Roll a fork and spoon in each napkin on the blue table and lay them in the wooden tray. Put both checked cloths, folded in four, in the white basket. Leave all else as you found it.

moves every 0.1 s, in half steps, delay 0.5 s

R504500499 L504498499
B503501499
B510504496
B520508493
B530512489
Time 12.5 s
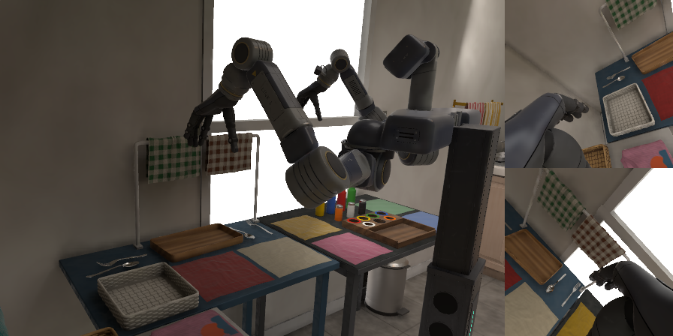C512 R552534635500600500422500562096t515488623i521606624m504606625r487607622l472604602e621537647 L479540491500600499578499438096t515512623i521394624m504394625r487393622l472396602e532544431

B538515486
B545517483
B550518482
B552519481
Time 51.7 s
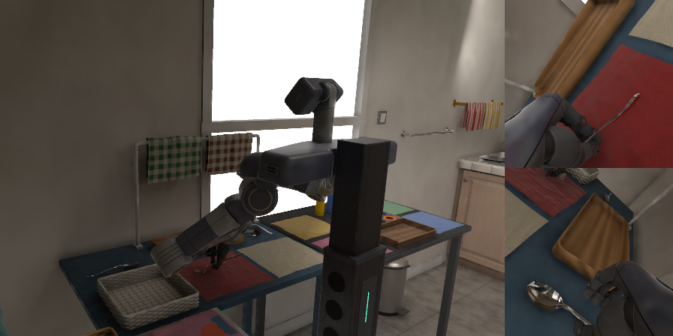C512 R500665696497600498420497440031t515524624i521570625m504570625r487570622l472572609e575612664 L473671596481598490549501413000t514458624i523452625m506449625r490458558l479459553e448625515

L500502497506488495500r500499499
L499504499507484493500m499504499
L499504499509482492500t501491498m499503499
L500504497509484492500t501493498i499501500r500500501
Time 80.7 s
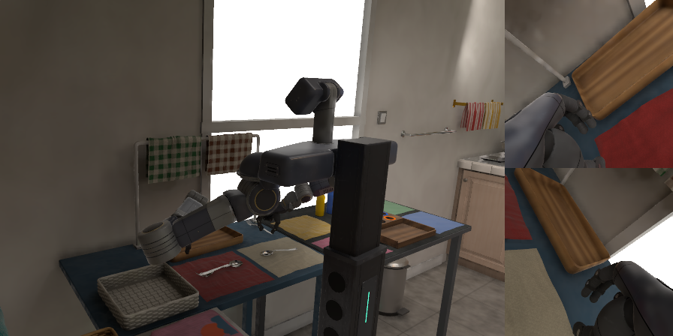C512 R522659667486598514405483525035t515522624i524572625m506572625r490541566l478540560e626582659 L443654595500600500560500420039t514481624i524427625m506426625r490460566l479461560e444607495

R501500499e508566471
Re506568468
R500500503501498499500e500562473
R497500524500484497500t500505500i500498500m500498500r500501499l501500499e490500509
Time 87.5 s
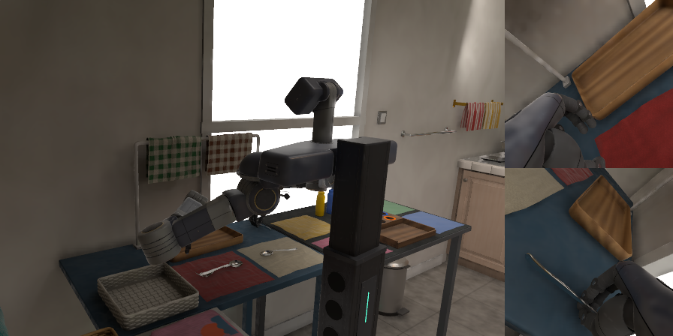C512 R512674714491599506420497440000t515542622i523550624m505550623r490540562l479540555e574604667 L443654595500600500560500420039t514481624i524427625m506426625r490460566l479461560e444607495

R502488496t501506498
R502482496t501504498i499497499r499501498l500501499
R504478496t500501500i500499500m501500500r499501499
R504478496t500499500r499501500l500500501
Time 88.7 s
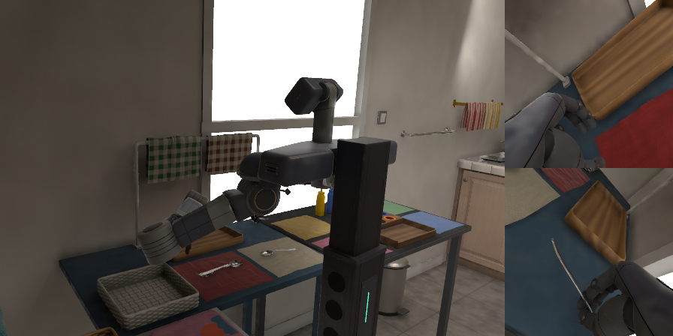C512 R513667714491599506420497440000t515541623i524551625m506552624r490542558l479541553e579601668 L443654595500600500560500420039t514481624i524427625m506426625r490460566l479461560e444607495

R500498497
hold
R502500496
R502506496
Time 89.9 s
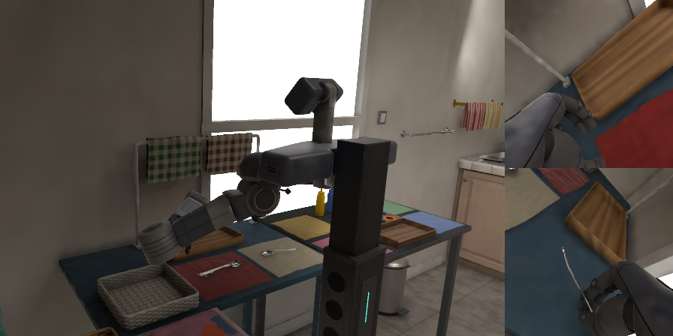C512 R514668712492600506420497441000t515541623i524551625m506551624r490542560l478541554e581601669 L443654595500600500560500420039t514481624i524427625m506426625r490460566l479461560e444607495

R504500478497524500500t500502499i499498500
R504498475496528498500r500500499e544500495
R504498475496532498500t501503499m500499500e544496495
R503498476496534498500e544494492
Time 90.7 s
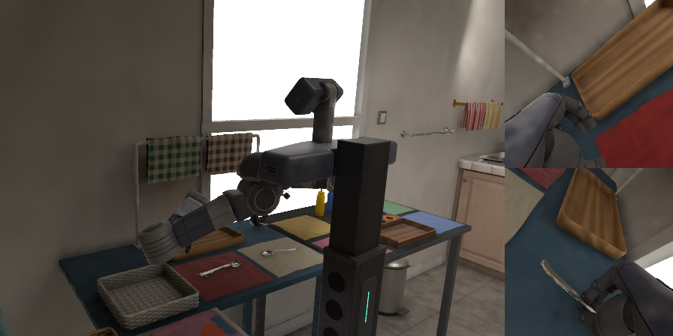C512 R515670704497600504406498467000t515541623i523551625m506551624r490542559l478541554e598604667 L443654595500600500560500420039t514481624i524427625m506426625r490460566l479461560e444607495

R503498476497528500500
R501500477499524499500
R501500480499518499500e504480504
R499500484497512500500e501482504
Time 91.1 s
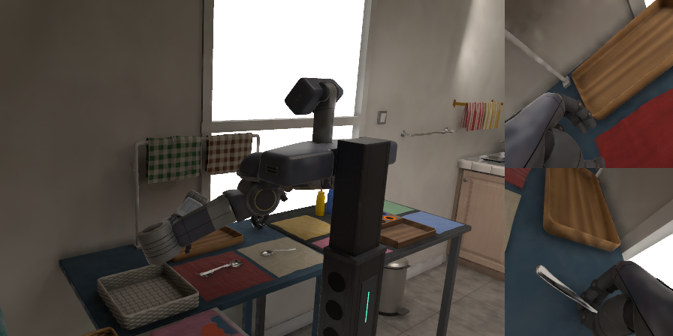C512 R515670699499600502400499492000t515541623i523550625m506551625r490542559l479541553e607602665 L443654595500600500560500420039t514481624i524427625m506426625r490460566l479461560e444607495

R499502487e501492501
R501506489500502500500r500501499e500500500
R502510490t500504499i499498499m500498500e497504500
R500510492e499506499
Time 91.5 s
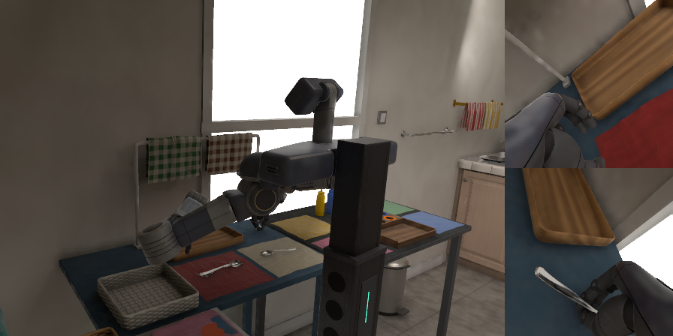C512 R515671694500600501400500509000t515541623i524550625m506551624r490542559l479541553e610599665 L443654595500600500560500420039t514481624i524427625m506426625r490460566l479461560e444607495

R500506494t500502499i500499499m499500500
R500502497t500495500i501506500m500507500r500500502l500500502
Rt500488501i501514501m500514501r500497504l501499506
Rt500486501i501514501m501515501r500498506l500499505
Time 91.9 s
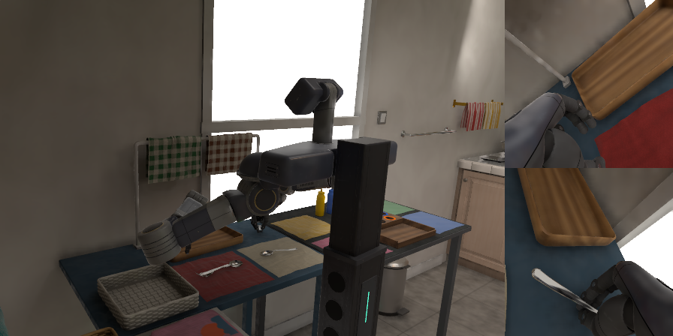C512 R515672692500600500401500512000t515541623i524550625m506551624r490542558l479541553e611598665 L443654595500600500560500420039t514481624i524427625m506426625r490460566l479461560e444607495

Ri500511501l500499504
Ri499505500r500501503
Rm500501500r500500502l500500501
Rr500500502
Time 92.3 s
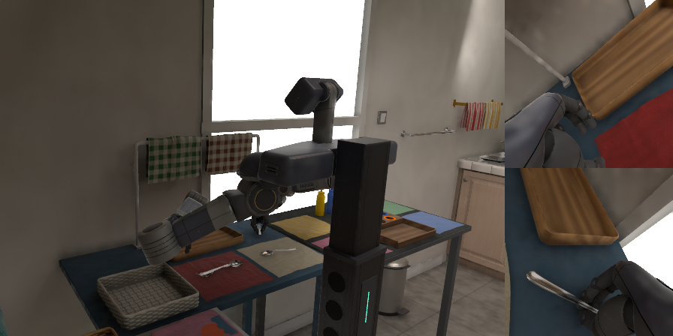C512 R515673691500600500401500512000t515539623i524553625m506554624r490542559l479541554e611598665 L443654595500600500560500420039t514481624i524427625m506426625r490460566l479461560e444607495

hold
hold
hold
R501498499503498503500t500502500i500498500m500498500
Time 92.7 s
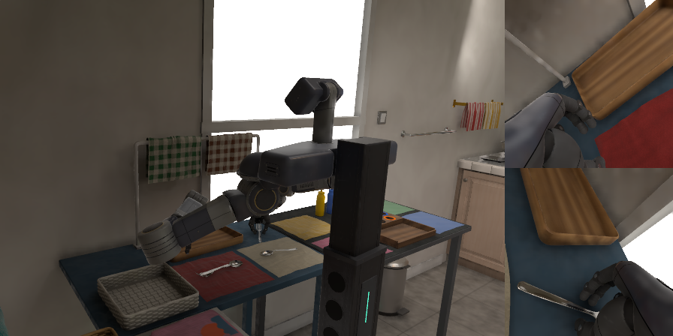C512 R515673691500600500401500512025t515527624i523567626m507567625r490540566l478539559e611598665 L443654595500600500560500420039t514481624i524427625m506426625r490460566l479461560e444607495

R503498497504496507500t501507499i500496499m500496499r500500498l501500498
R503498497506494513500t500501500i500499500m500499500r499500500l500499500
R503498497509492519500t500504499i500497499m500497499r500500499l500500499
R506498497510488523500t500499500i501500500m499500500r500500501l500500501
R507498496510488523500t500504499i500498499m500498499r500500499l501500500
R506498497512488522500t500498501i500501501m500501501r500500501l500500501
R504498499510490520500t500502500i499499500m500499500r500500499l501500500
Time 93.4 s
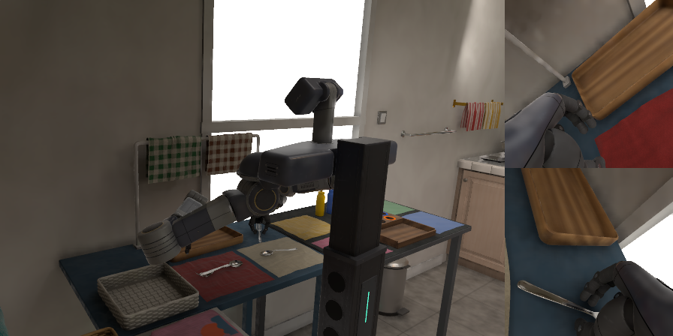C512 R515673691497600501401497511021t515529624i523565625m507565625r490540566l479540559e612600664 L443654595500600500560500420039t514481624i524427625m506426625r490460566l479461560e444607495

R503498497506492516500t500499501i500499501m500499501r500500501l500500501
R503500497504494510500t500501500i500499500m500499500
R501500499504498504500t500505499i500497499m500497499r500500499l500500499
R501500499501500501500t500509498i500495498m500495498r500500497l501500497
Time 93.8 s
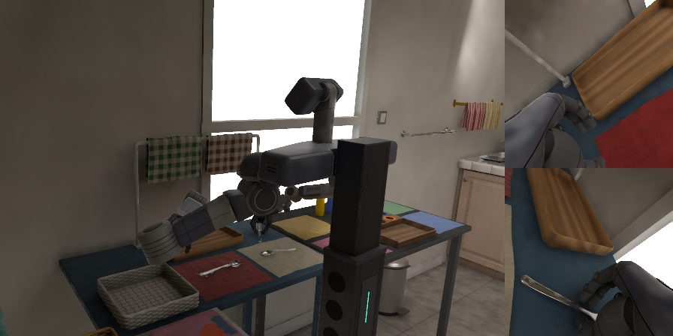C512 R515673691482598508402481502017t515531623i524563625m506563625r490540565l479539559e618610657 L443654595500600500560500420039t514481624i524427625m506426625r490460566l479461560e444607495

hold
Rr500500497l501500497
Rt499493502i500503502m500503502r500500502l500500502
Rt499497502i500500502m500499502r500500503l500500503
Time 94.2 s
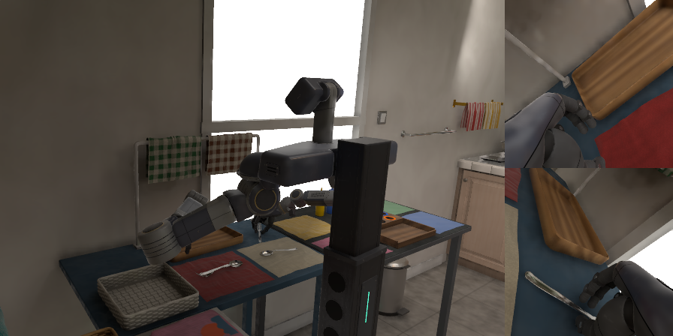C512 R515672691469594512405470495016t516532624i523562625m506562625r490540566l479539559e621619650 L443654595500600500560500420039t514481624i524427625m506426625r490460566l479461560e444607495

Rt500498502i500499501m500498501
Rt500503501i500495500m500495500
Rt500504500i500494500m500495500
Rt500505500m500495500
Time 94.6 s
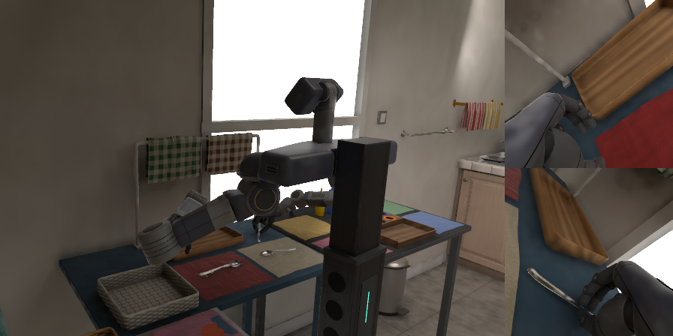C512 R515672691469594512405469495003t516540622i523558624m506558623r490540563l479539556e621619650 L443654595500600500560500420039t514481624i524427625m506426625r490460566l479461560e444607495

Ri500500499m499500500
Rt501504499i499498499m500499499
Rt501507497i499496498m500497498r500500498l500500498
Rr500500497
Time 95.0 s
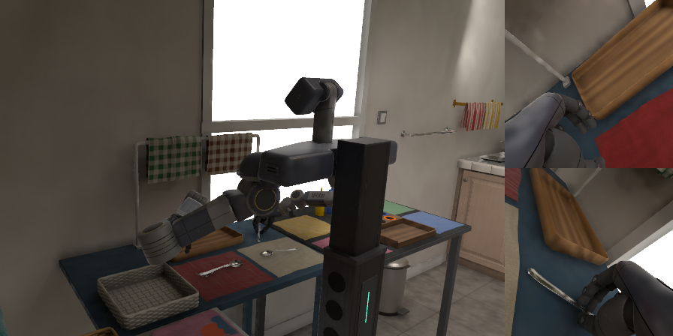C512 R515672691469594512405469495004t515537624i524557626m506556625r490540566l479539559e621619650 L443654595500600500560500420039t514481624i524427625m506426625r490460566l479461560e444607495

Rt500507497i499494498m500495498l500500497
Rr500500497
Rt500505499r500500497l500500498
Rt501506498l500501498
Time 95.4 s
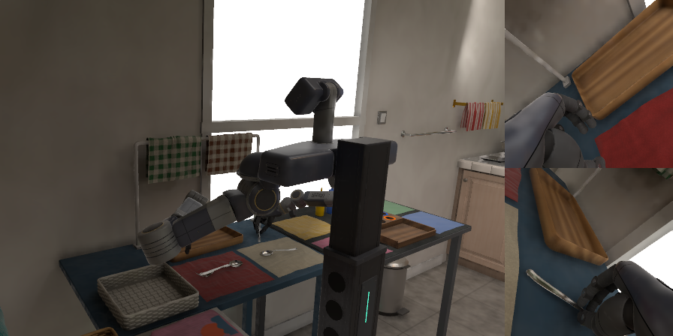C512 R515672691469594512405469495001t515539625i524556626m506555625r490540566l479539559e621619650 L443654595500600500560500420039t514481624i524427625m506426625r490460566l479461560e444607495

Rt501507498r500501497l501501498
hold
R501500499t501506498r500500499
R501498499t501500500i500501500m499500499r500500502l500500502
R500494497t500491501i500507501m500507500r500499504l501498503
R500490497t500488501i501509500m500508500l500499505
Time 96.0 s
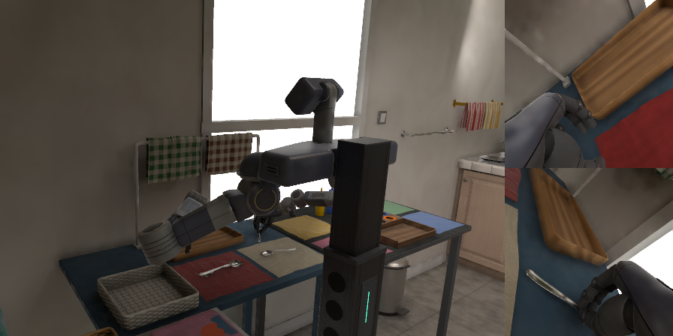C512 R515672691469594512405469495000t515543623i523553625m507553625r490540561l478540555e621619650 L443654595500600500560500420039t514481624i524427625m506426625r490460566l479461560e444607495

R500486500500500497500t500488501i500509500m500508500e501482513
R498484504497500494500i500506500m500505500r500500502e495472521
R498484510496500490500t500495500i500505500m500504500e486466529
R498484515494500484500r500500502l500500501e477458537
R496484520492500480500t500497500i500503500m500503500e467450544
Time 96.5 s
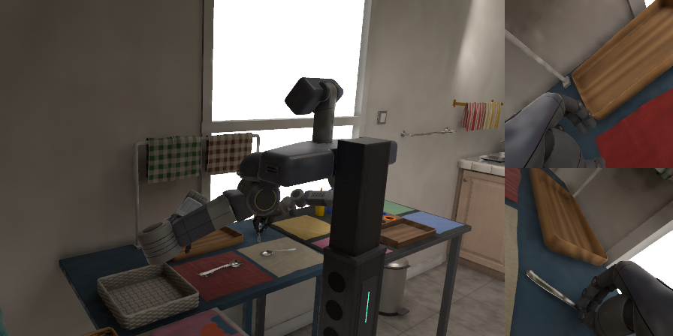C512 R515671691469594512405469495002t515540624i523556625m506557625r491540562l479539556e621619650 L443654595500600500560500420039t514481624i524427625m506426625r490460566l479461560e444607495

R493482522491500478500
R495482524491500476500t500497500i500503500m500503500
R495484524493500477500
R495488518494502481500t500496500i500503500m500504500
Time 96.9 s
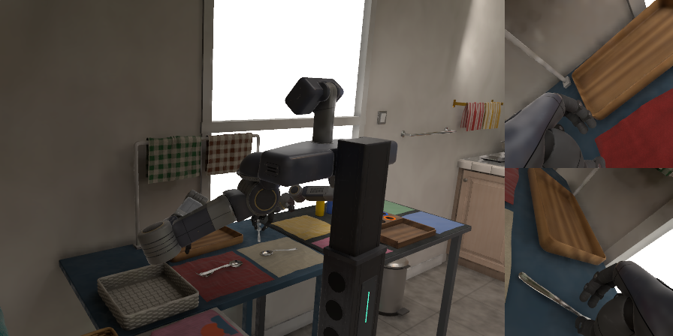C512 R515668693476597509403477495021t515529624i524565625m506564625r491540565l479539559e619611656 L443654595500600500560500420039t514481624i524427625m506426625r490460566l479461560e444607495

R497492511495502488500
R500494506497500494500
R501496501
hold
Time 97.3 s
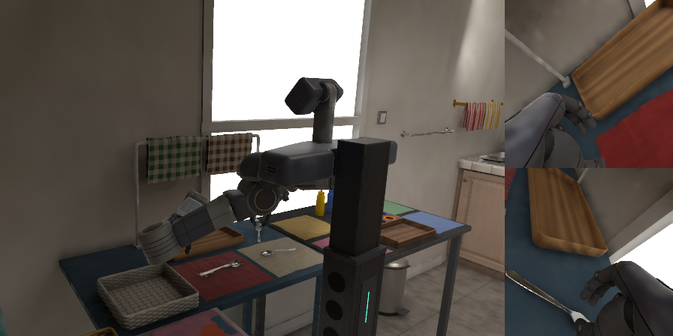C512 R515665698492600503400492496026t515527624i524567625m506567625r491540565l479539560e613603663 L443654595500600500560500420039t514481624i524427625m506426625r490460566l479461560e444607495

R501498499500500500500
hold
Rt500499501i500502501m500499500
Rt500492502i499511503m499491496
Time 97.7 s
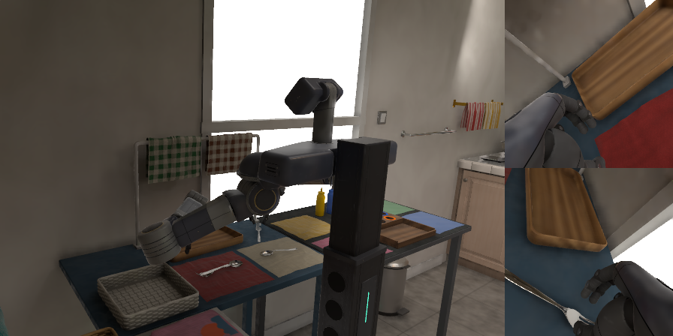C512 R514664700500600500400500497031t515524624i524570625m506570625r491540565l479539560e606598666 L443654595500600500560500420039t514481624i524427625m506426625r490460566l479461560e444607495

Rt500479502i496523502m499476477
Rt500470499i494528499m499476462
Rt500472497i493524496m502485461
Ri495514496m501497474
Rm500498489
Rm500499494
Rm500499496
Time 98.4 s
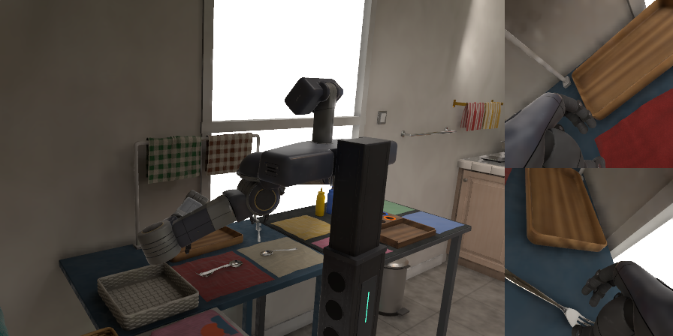C512 R514664700500600500400500497040t515516626i523581628m504559618r491540565l479539560e606598666 L443654595500600500560500420039t514481624i524427625m506426625r490460566l479461560e444607495

hold
hold
hold
hold
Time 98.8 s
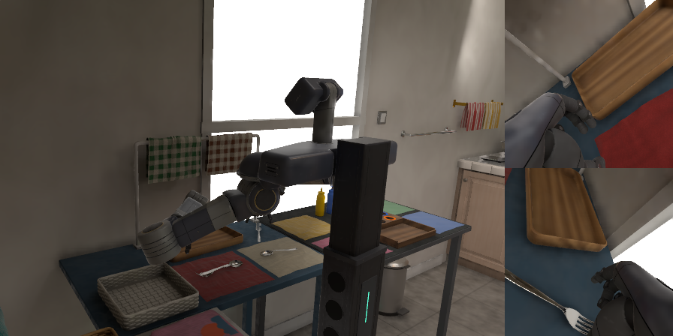C512 R514664700500600500400500497071t515488623i516605624m506544578r491540565l479539560e606598666 L443654595500600500560500420039t514481624i524427625m506426625r490460566l479461560e444607495

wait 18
Rt501503501i500497501
R501500499
Rt500504501i499495501
R500502500t500504501i500495501
R500502500t500508502i500491502m500500498r499501499l500500499
R500502500t500504500i500497500m501500500r499501501l501500500
R503504500t500504500i500495500m500500501l501500500
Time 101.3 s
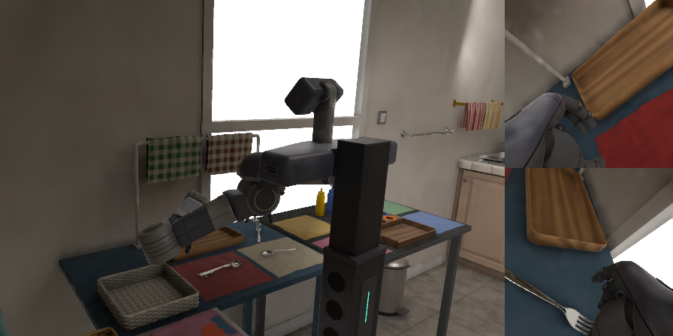C512 R514664700500600500400500497070t515489623i515604624m506543574r491540565l479539560e606598666 L443654595500600500560500420039t514481624i524427625m506426625r490460566l479461560e444607495

R503506500m500500501r500500501
R501506501t500503500i500495500
R500506500501502499500t500504500
R500506500i500495497
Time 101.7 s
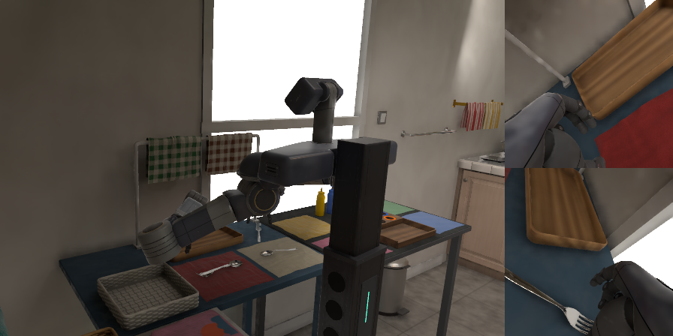C512 R514664701500600500400500497060t515495625i515597626m506543573r490540565l479539559e606598666 L443654595500600500560500420039t514481624i524427625m506426625r490460566l479461560e444607495

R501504501t500503500i500496496
R501506501t500505496i500495492
R501506501t500503498i500497493
R501506501t500505493i500496492
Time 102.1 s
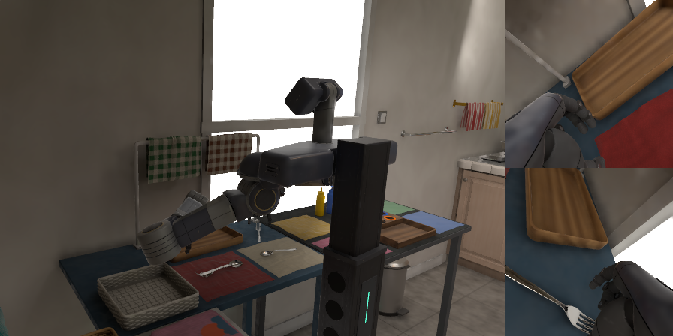C512 R514666701500600500400500497054t515499625i515592625m506543574r490540566l479539560e605599666 L443654595500600500560500420039t514481624i524427625m506426625r490460566l479461560e444607495

R501504501t500504493i500497493
R500504500t500510485i500495492
R500504500500502500500t500505491i501496494
R503504500t500504493i501495497
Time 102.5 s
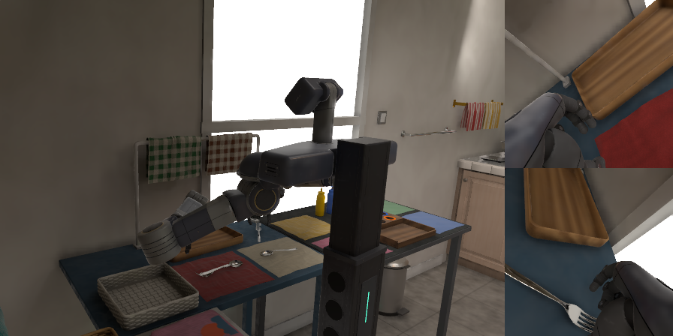C512 R514668702500600500400500498045t516505623i515585619m506543574r490540566l479539560e605600666 L443654595500600500560500420039t514481624i524427625m506426625r490460566l479461560e444607495

R503504500t500503496i500496499
Rt500504497i500497500
Rt500502499
Rt500504500i500496499m500500498r500500498l500500498
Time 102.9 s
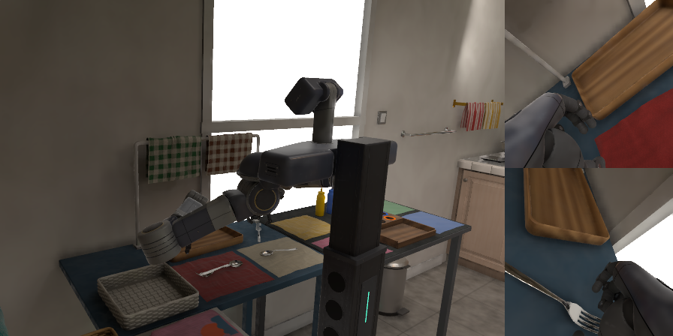C512 R514669702500600500400500498034t516513612i515580610m506543574r490540566l479539560e604601666 L443654595500600500560500420039t514481624i524427625m506426625r490460566l479461560e444607495

Rt501504500i500499500m500500499r500500501l499500500
Rt500503499i500497499r500500499l500500499
R501500499t501502499i500499500m500500501r500500501l500500501
Rt500499500i500498500
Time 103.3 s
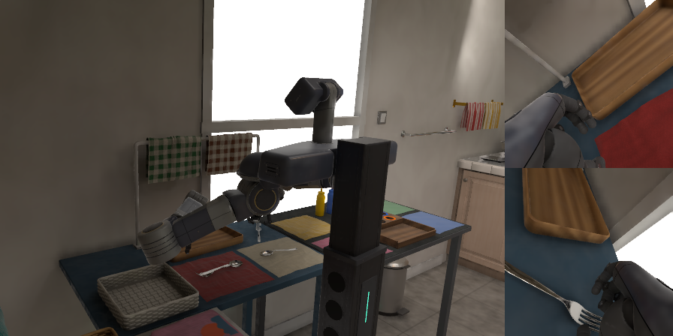C512 R514670703500600500400500499027t516517607i516575608m506543574r490540566l479539560e604601666 L443654595500600500560500420039t514481624i524427625m506426625r490460566l479461560e444607495

Rt500502499i500496499m500500498r500500498l500500498
Rt500499500i500499500m500500501r500500501l501500500
Rt500501500i500501500m500500501r500500501
Rl500500501
hold
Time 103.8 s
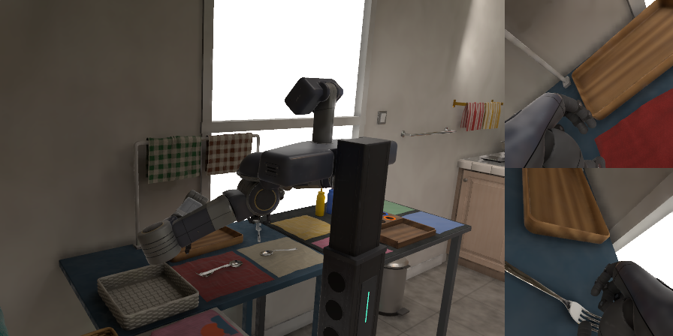C512 R514670703500600500400500499022t516521606i517572607m506543574r490540566l479539559e604602666 L443654595500600500560500420039t514481624i524427625m506426625r490460566l479461560e444607495

hold
R501508499e494498503
R501518499
R499524499
R499528499
R501524499
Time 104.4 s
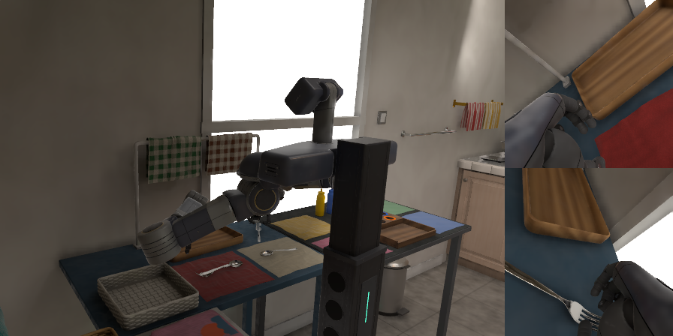C512 R514670703500600500400500499021t516522606i517572607m506543574r490540566l478539559e604602666 L443654595500600500560500420039t514481624i524427625m506426625r490460566l479461560e444607495

R500516497
R501510499
R501506499
hold
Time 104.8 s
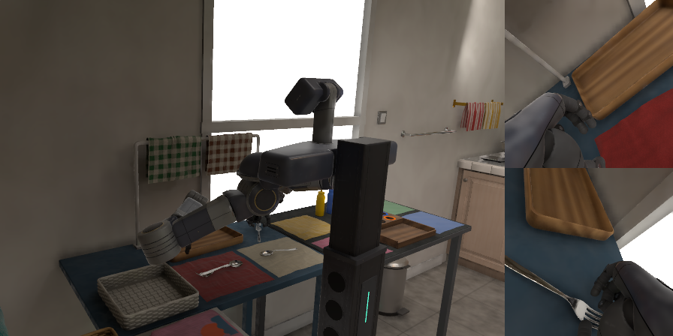C512 R514674703500600500400500499021t516522606i517572607m506543574r490540566l478539559e603603666 L443654595500600500560500420039t514481624i524427625m506426625r490460566l479461560e444607495

R500500497
hold
hold
Rt501504500i500496500
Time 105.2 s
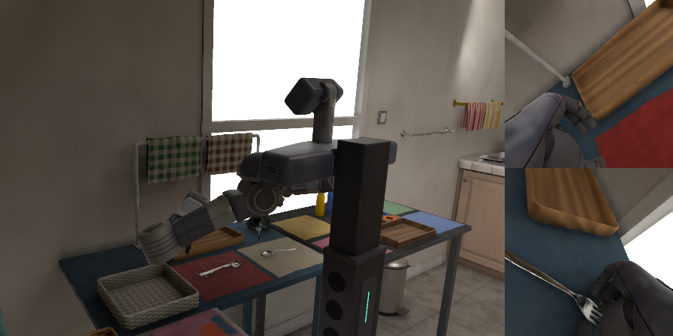C512 R514678703500600500400500499021t516522606i517572607m506543574r490540566l478539559e602606665 L443654595500600500560500420039t514481624i524427625m506426625r490460566l479461560e444607495

hold
Rt501504500i501496500
Rt500503500i500496500
Ri500496500
Rt500502500i500496500
Rt500502500i500496500
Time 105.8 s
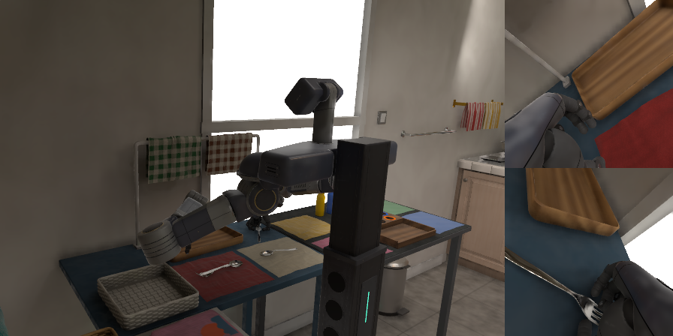C512 R514678703500600500400500499018t517523606i517570607m506543574r490540566l478539559e602606665 L443654595500600500560500420039t514481624i524427625m506426625r490460566l479461560e444607495

Rt500503500i500496500
Rt500499500i500499500
Rt500502499i500498499m500500498r500500498l501500499
Rt501503498i501497498m500500497r500500497l501500497
